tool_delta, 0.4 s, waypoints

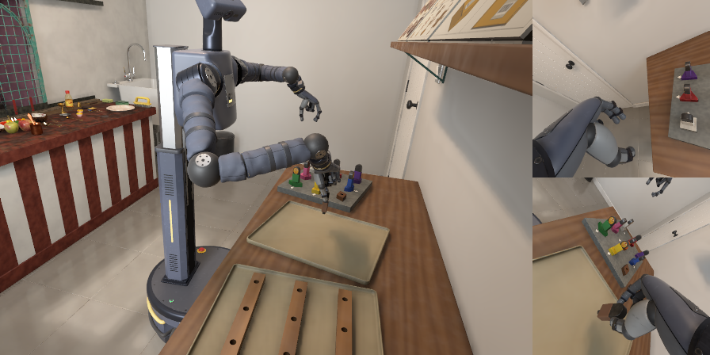R 221 471 1002, 27 96 -8, 27 1 96, 13, tips 15 26 124, 16 63 125, 6 45 63, -10 42 56, -22 41 51. L 223 355 1601, 0 100 0, -97 0 -22, 51, tips 15 -13 124, 24 -79 125, 6 -80 125, -10 -40 66, -21 -39 60. Base. Camera 597, 2 39 92, 100 -5 0

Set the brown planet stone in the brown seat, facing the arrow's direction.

R478601500479499434487t501517496i502485495m500500500r500500500l501500500 L500500500500500500501t500500500i500500500r500500499l500500500 B500500500
